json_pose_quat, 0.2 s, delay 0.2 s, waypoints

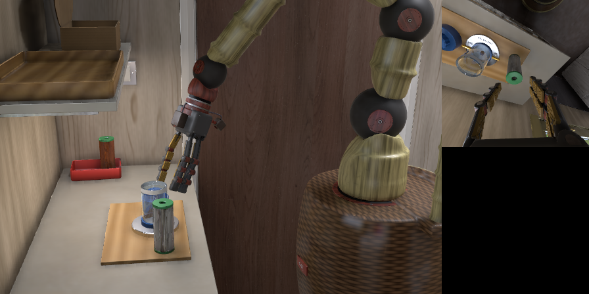R 503 -129 198, 39 14 -91, -36 93 -1, 70. Base. Camera 675 1076 676, -23 -92 -31, -97 24 0
{"arm": {"position": [0.503, -0.129, 0.198], "rotation": [0.208, -0.182, 0.960, 0.034], "gripper": 0.070}, "base": [0.000, 0.000, 0.000]}

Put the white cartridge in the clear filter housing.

{"arm": {"position": [0.506, -0.128, 0.188], "gripper": 0.066}, "base": [0.001, 0.000, 0.000]}
